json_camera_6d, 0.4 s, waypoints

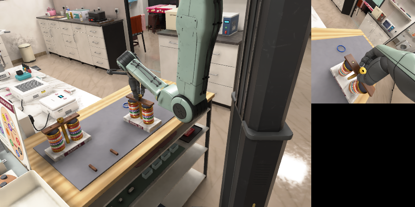R -88 -44 1147, 8 86 51, 26 -51 82, 27, tips 19 32 149, 31 79 150, 8 76 150, -13 51 67. Base. Camera 723, -7 -86 -51
{"arm": {"position": [-0.088, -0.044, 1.147], "rotation": [-0.963, -0.069, 0.260, 0.258, -0.511, 0.820], "gripper": 0.027, "thumb": [0.019, 0.032, 0.149], "index": [0.031, 0.079, 0.150], "middle": [0.008, 0.076, 0.150], "ring": [-0.013, 0.051, 0.067]}, "base": [0.000, 0.000, 0.000]}

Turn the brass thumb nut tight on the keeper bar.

{"arm": {"position": [-0.086, -0.044, 1.147], "rotation": [-0.963, 0.197, -0.185, -0.259, -0.484, 0.836], "gripper": 0.033, "thumb": [0.019, 0.029, 0.148], "index": [0.031, 0.081, 0.150], "middle": [0.008, 0.083, 0.149], "ring": [-0.013, 0.049, 0.077]}, "base": [0.000, 0.000, 0.000]}
